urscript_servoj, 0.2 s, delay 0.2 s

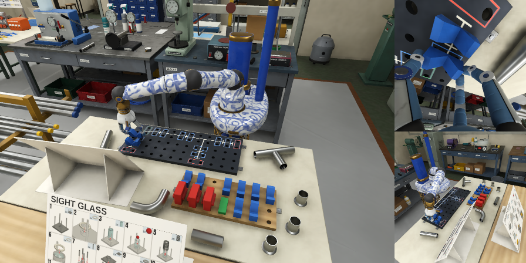R joints 24 69 -61 60 43 75 18, 401 -490 60, -20 -11 -97, 2 -99 11, 51, tips 0 -78 146, 10 5 148, -10 5 148. Torso joints 537. Base. Camera 1298 118 818, -77 -21 -60, -25 97 -1
servoj([0.4272, 1.1982, -1.0611, 1.0402, 0.7513, 1.3165, 0.3136])
rq_move(164)
set_thumb([0.000, -0.078, 0.146])
set_index([0.010, 0.005, 0.148])
set_middle([-0.010, 0.005, 0.148])
set_torso([0.537])
set_base([0.000, 0.000, 0.0000])

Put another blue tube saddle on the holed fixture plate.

servoj([0.4254, 1.2123, -1.0484, 1.0549, 0.7574, 1.2902, 0.3125])
rq_move(191)
set_thumb([0.000, -0.068, 0.149])
set_index([0.004, -0.002, 0.144])
set_middle([-0.004, -0.003, 0.144])
